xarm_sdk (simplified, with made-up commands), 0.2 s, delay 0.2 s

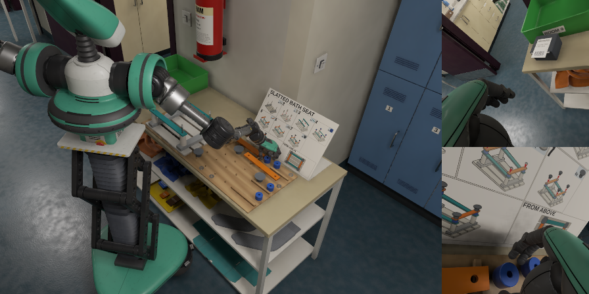R 319 -645 40, -1 0 -100, 33 -94 -1, 45, tips 15 17 124, 24 76 126, 6 77 125, -10 40 66, -21 39 59. L 328 378 331, 0 0 -100, -100 -1 0, 96, tips 15 12 123, 21 -106 124, 4 -106 125, -13 -107 122, -28 -104 102. Base. Camera -1022 -634 1220, 75 13 -65, 18 -98 2
right.set_servo_cartesian([319.2, -644.8, 40.0, -179.6, 0.4, 19.6])
right.set_gripper_position(395)
right.move_thumb(15.2, 16.8, 124.5)
right.move_index(23.8, 76.1, 125.6)
right.move_middle(5.9, 76.6, 125.5)
right.move_ring(-9.8, 40.2, 66.5)
right.move_little(-21.0, 38.9, 59.3)
left.set_servo_cartesian([328.4, 378.2, 330.8, 179.7, -0.2, -89.5])
left.set_gripper_position(850)
left.move_thumb(15.1, 12.0, 123.1)
left.move_index(21.1, -105.7, 124.2)
left.move_middle(4.0, -106.2, 125.3)
left.move_ring(-12.5, -106.9, 121.5)
left.move_little(-28.1, -104.4, 102.2)
base.move(0.0, 0.0, 0.0)

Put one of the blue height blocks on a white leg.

right.set_servo_cartesian([319.1, -643.9, 29.7, -179.8, 0.4, 19.6])
right.set_gripper_position(382)
right.move_thumb(15.2, 18.4, 124.5)
right.move_index(23.8, 74.1, 125.6)
right.move_middle(5.9, 76.0, 125.5)
right.move_ring(-9.9, 41.1, 66.1)
right.move_little(-20.9, 39.5, 58.7)
left.set_servo_cartesian([328.3, 378.4, 330.8, 179.7, -0.2, -89.5])
